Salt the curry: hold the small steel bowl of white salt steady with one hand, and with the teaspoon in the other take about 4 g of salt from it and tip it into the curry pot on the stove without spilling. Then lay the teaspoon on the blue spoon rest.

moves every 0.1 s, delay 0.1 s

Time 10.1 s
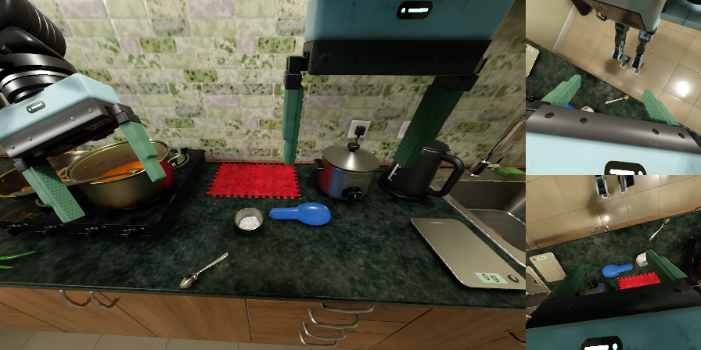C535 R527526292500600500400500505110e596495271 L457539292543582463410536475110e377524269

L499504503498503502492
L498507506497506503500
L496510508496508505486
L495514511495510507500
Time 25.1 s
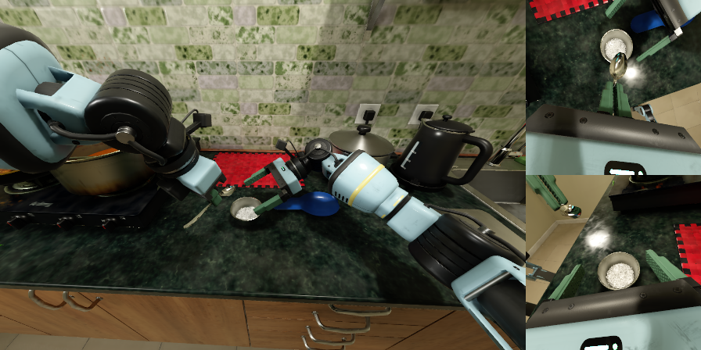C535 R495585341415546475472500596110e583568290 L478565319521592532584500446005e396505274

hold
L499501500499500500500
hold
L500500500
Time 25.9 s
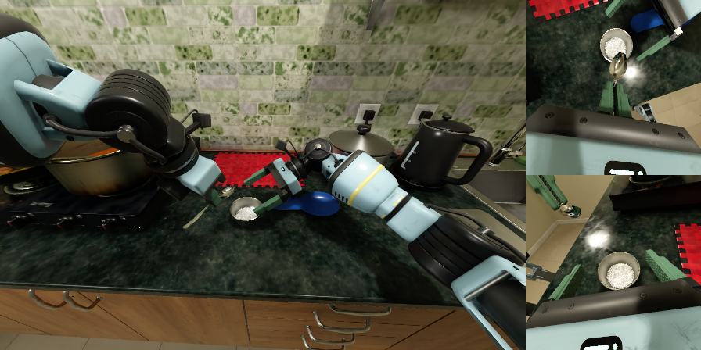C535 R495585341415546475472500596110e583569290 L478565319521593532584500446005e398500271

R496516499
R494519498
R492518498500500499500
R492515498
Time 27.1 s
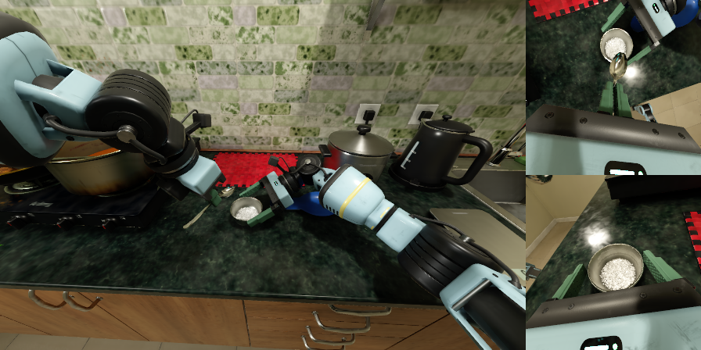C535 R491596340415547475472500596094e579574289 L478565319521593532584500446005e398500271

hold
hold
R500500500500500500494
hold
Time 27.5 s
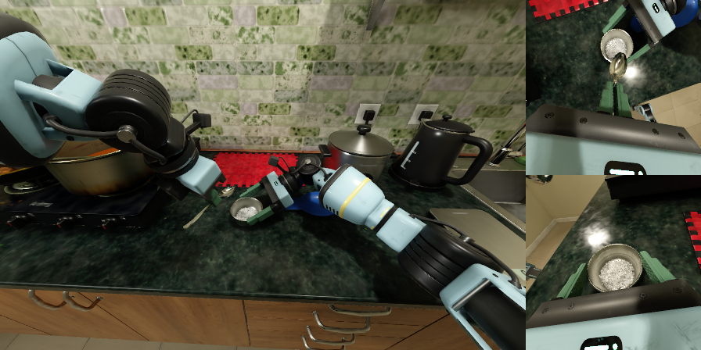C535 R491596340415547475472500596091e579574289 L478565319521593532584500446005e398500271

R500499500
R500496500498500500500
R500492500495502499500
R500488499492503498500
R501486499488504497500
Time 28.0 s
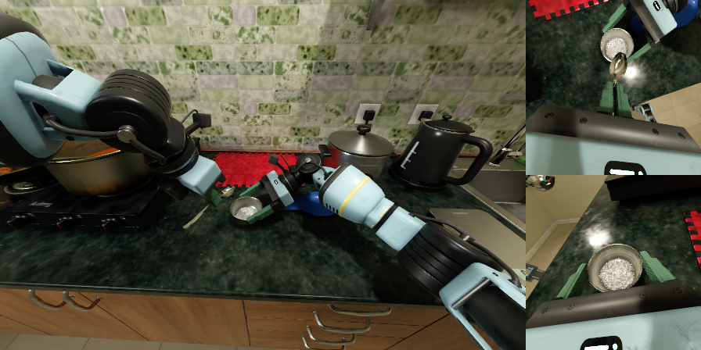C535 R491594340415547474474505596091e579572290 L478565319521593532584500446005e398500271

R501486499485505497500
R500487498483506497500
R500488498483506497500
R500489498483506497500
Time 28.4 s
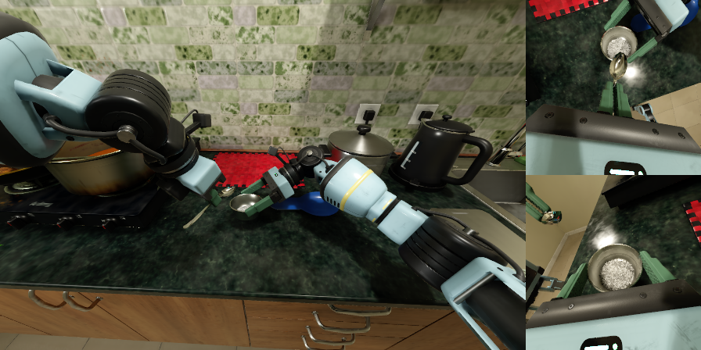C535 R491589339415545471481525595091e579570290 L478565319521593532584500446005e398500271

R500489498483506497500
R500490499483506498500
R500491499483506498500
R500492499482505499500
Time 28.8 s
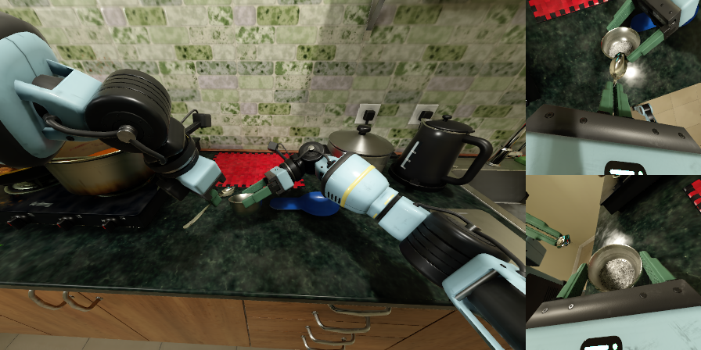C535 R491584338414540468491549587091e579568291 L478565319521593532584500446005e398500271

R500494499483505500500
R499496499483506500500
R499496499482506500500
R500496499482506500500
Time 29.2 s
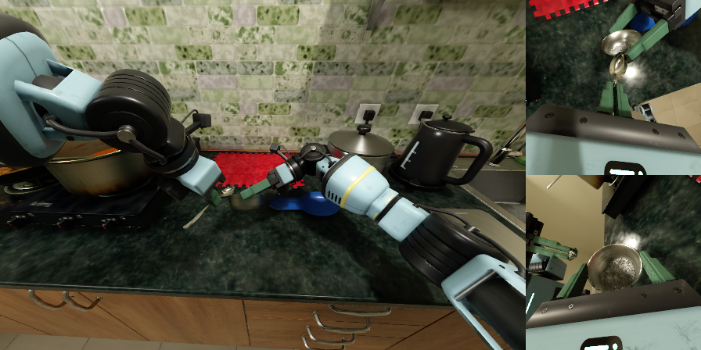C535 R491582338411532466499572569091e579569291 L478565319521593532584500446005e398500271

R500496499483506501500
R500496499484506501500
R499496499486505500500
R500497500491503500500
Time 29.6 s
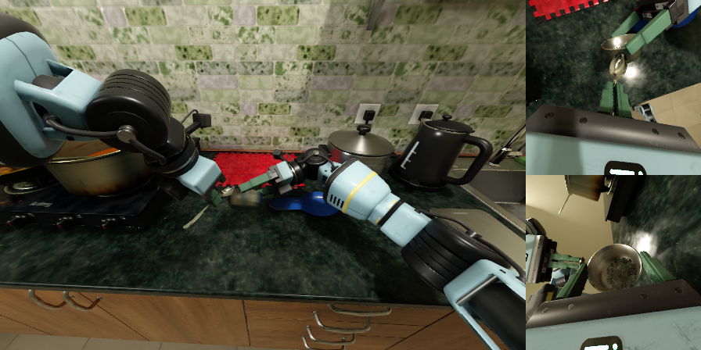C535 R491580337408523467504586551091e581571290 L478565319521593532584500446005e398500271

R500500500498500500500
R500502500505498500500
R500502500511496500500
R500503501515495500500
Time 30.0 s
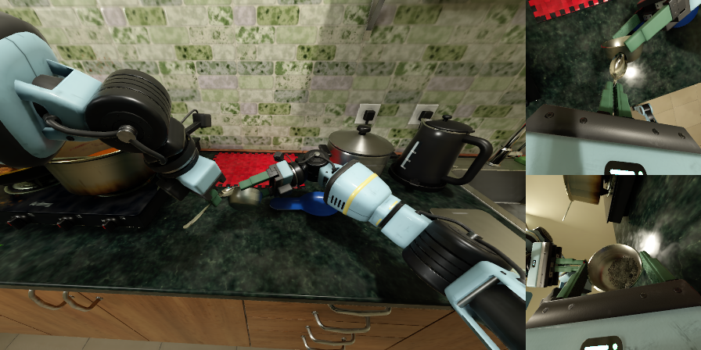C535 R491580337408522468504588547091e581572290 L478565319521593532584500446005e398500271

R500504501517494500500
R500504500518494500500
R501503500518494500500
R501504501518494500500
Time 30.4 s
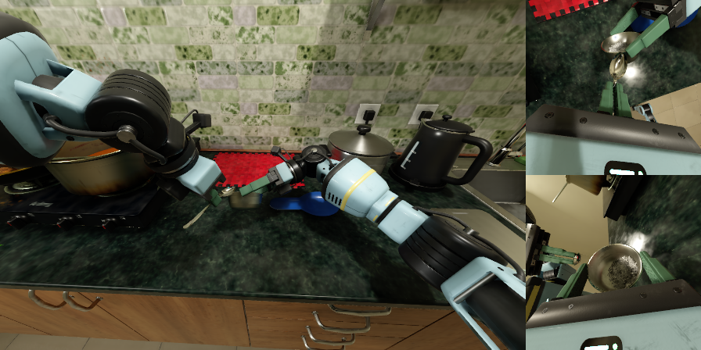C535 R491581338411530466499574567091e579570290 L478565319521593532584500446005e398500271

R500505501517494500500
R500506501517495500500
R500508501517495501500
R501510502517494503500
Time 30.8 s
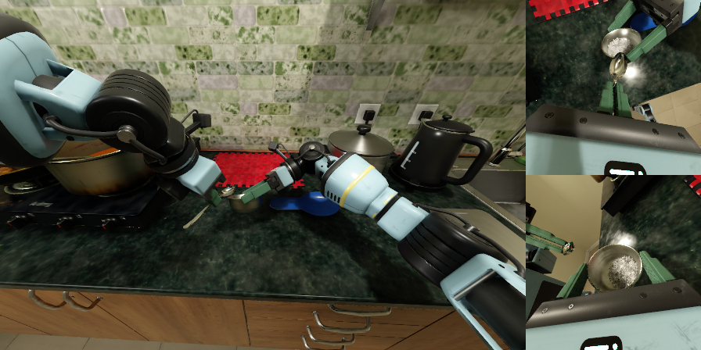C535 R491584338414539467493554584091e579569291 L478565319521593532584500446005e398500271

R500511502517494503500
R500512502517494503500
R500512501517494503500
R500512501517494503500
